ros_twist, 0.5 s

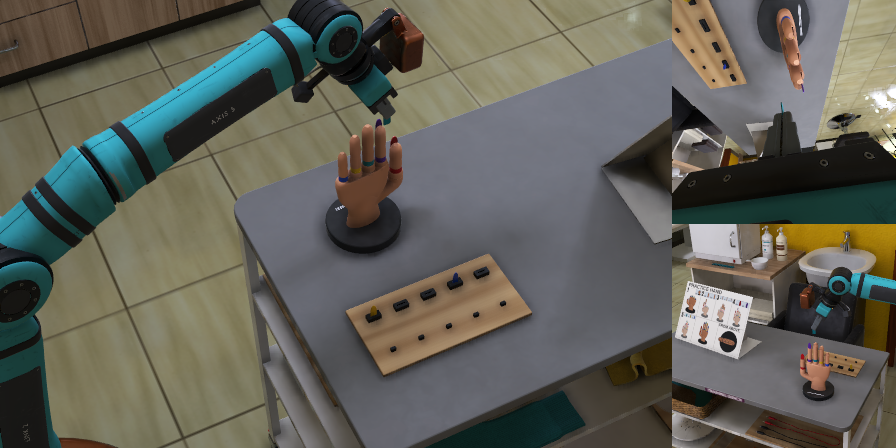R 698 346 291, 40 17 -90, -39 92 -1, 0. Camera 501 -905 1480, 6 65 -75, 99 -13 -4

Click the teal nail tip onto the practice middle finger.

twist: {linear: {x: -0.027, y: 0.023, z: -0.035}, angular: {x: 0.00, y: 0.00, z: 0.00}}
gripper: {position: 0.000}
